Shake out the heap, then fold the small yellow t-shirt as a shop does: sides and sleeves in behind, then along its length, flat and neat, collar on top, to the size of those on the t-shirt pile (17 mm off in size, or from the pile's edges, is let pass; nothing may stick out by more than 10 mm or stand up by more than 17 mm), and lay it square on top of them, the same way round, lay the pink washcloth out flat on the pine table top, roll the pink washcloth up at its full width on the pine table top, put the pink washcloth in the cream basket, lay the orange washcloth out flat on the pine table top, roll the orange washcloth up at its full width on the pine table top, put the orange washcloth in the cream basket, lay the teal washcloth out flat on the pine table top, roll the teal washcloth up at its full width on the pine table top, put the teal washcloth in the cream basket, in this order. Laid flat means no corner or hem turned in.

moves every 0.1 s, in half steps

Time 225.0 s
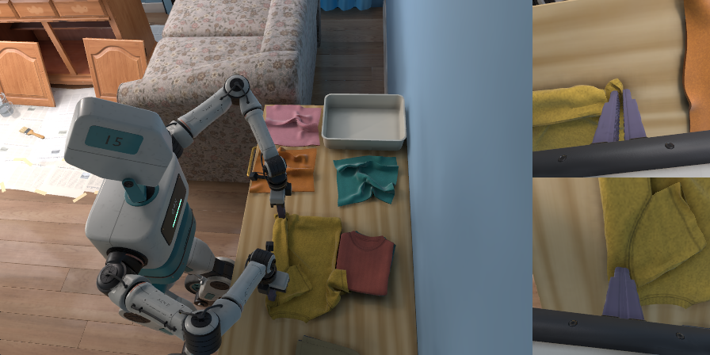C553 R463874406500600500595500470000e432775345 L472873487500600493508507599003e443776554

hold
L500508503501498502497
hold
hold
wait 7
L498506504500500500500
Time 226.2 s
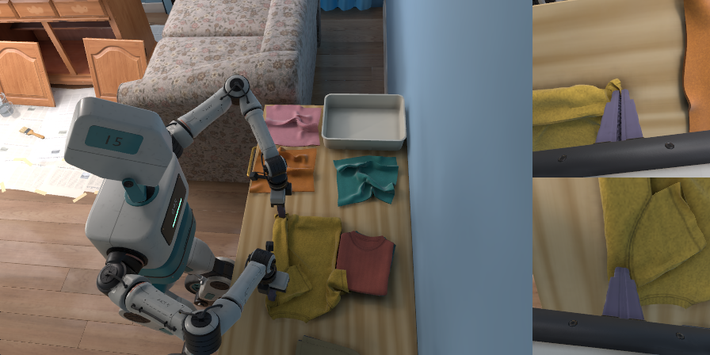C553 R463874406500600500595500470000e432775345 L472873487499600492508508599002e443776554

L499506508497500500500
L500506510494500502500
L499504513492500503500
L499502516492500503500
L499500516491500501500
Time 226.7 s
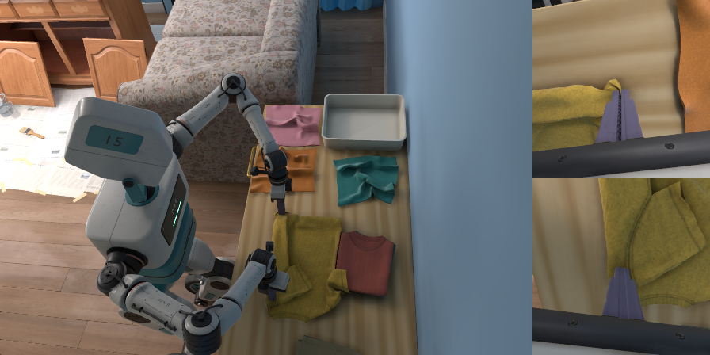C553 R463874406500600500595500470000e432775345 L472873489498599487508514599002e439778559

R500502500 L500500514490500503500
L500498514490500503500
L502498513488500501500
L501498512491500501500
L500498510494500502500
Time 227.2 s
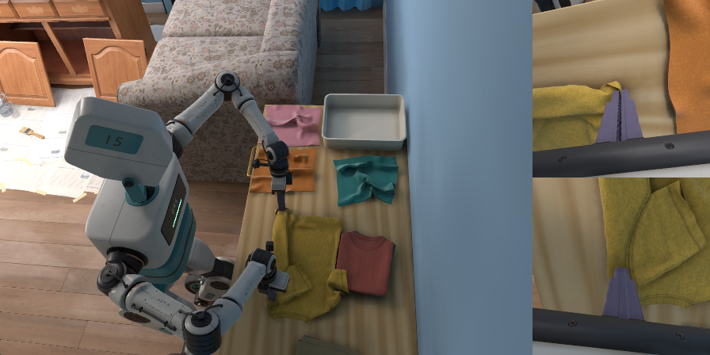C553 R463874406500600500595500470000e432775345 L472873493497597477508523597002e433780565

L500498507496500501500
hold
hold
hold
R497502500 L496500501
R493502500 L492500503
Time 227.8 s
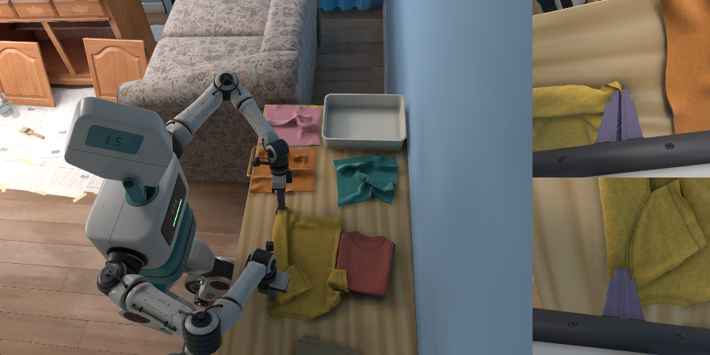C553 R463874406500600500595500470000e432775345 L472873494497597475508525597002e431781566

R488502501 L488500504
R485502503 L486502505
R482502503 L485502506
R481502501 L482502506
R481502501 L482502506
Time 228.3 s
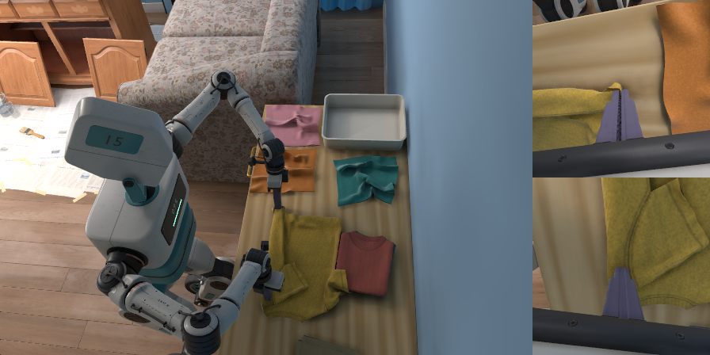C553 R459874407500600500595500470000e432774344 L468873495497597475508525597002e428781568

R482502503 L483502504
R487502502 L488500504
R490502500 L491500504
hold
hold
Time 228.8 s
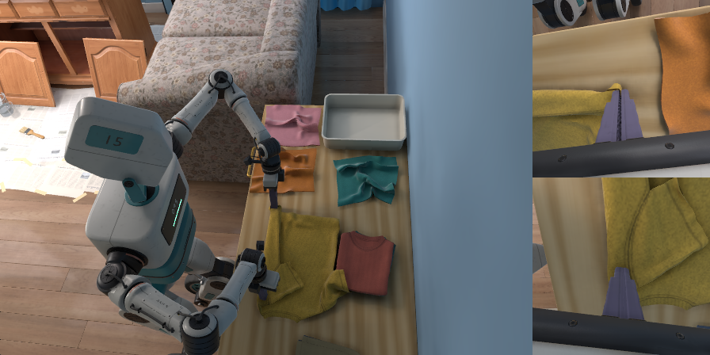C553 R456874407500600500595500470000e431774344 L465873496497597475508525597002e426782570

hold
hold
R496502501 L496500501
R491502501 L491500501
R484502502 L484500502
R480502502 L480500502
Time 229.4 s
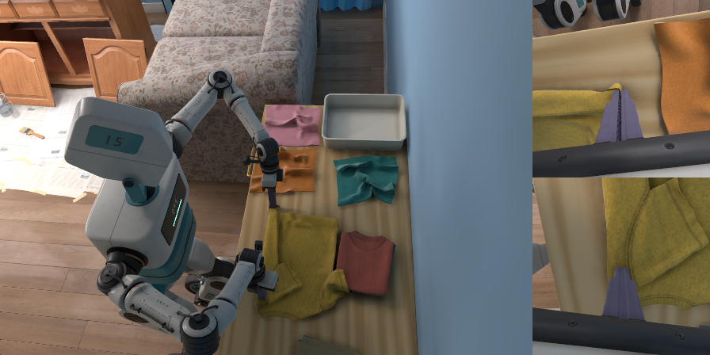C553 R454874408500600500595500470000e431774343 L463873497497597475508525597002e424782571

R475502503 L475500503
R475502503 L475500503
R474502501 L475500503
R472502503 L473500504
R473502504 L473500504
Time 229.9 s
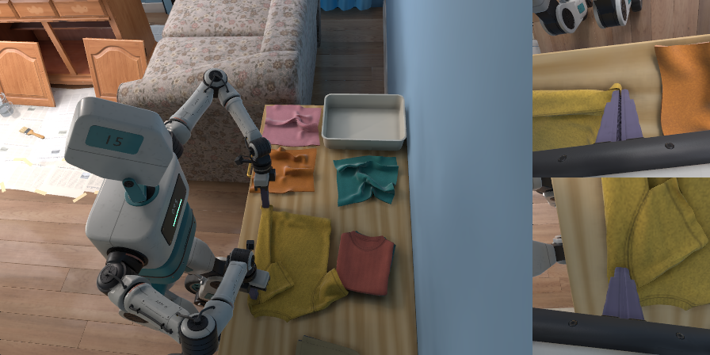C553 R447874408500600500595500470000e430774343 L456873498497597475508525597002e419784574

R473502504 L472500503
R472502503e501496504 L472502503
R474502501e501492504 L473502504
R475502503 L476500505
R478502503 L480500502
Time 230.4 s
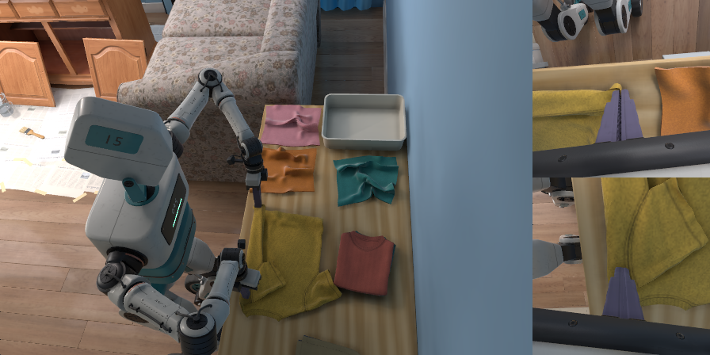C553 R441874409500600500595500470000e430772343 L449873499497597475508525597002e414785576

R482502503 L484500502
R487502502 L487500502
hold
hold
hold
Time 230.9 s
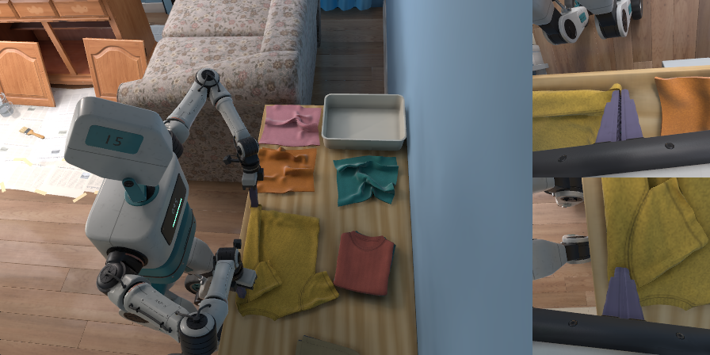C553 R438874410500600500595500470000e430772343 L446873499497597475508525597002e412786577

hold
L500500500500500500520
hold
hold
hold
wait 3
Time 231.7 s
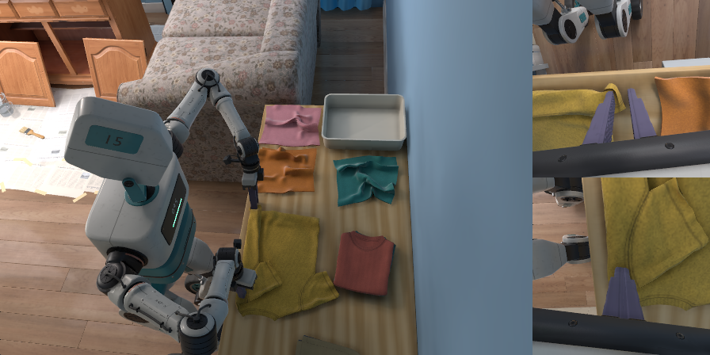C553 R438874410500600500595500470000e430772343 L446873499497597475508525597022e412786577

R498490501500500500540 L501490504
R498476501 L501478509
R500462500 L502464513
R503450500 L502456516
R500448500 L502454513501494502500
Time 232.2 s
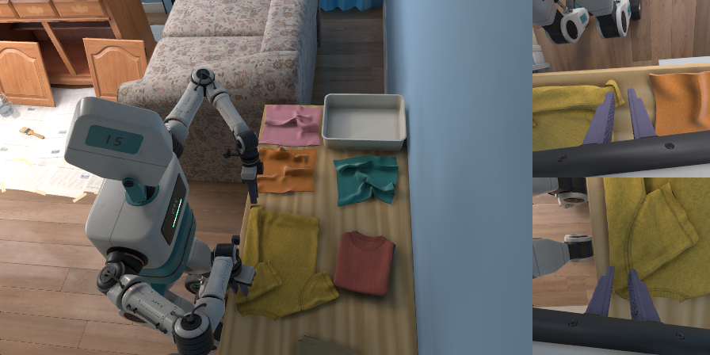C553 R438866410500600500595500470034e428768341 L447866502497597475508525597022e407786579

R501448502500498500500 L503454508501486502500
R504452499 L502454503502478503500
R506454501498496501500 L506456501505470504500
R508456501e490472503 L507458500506468505500
R513456501500496500500 L509458499505466504500
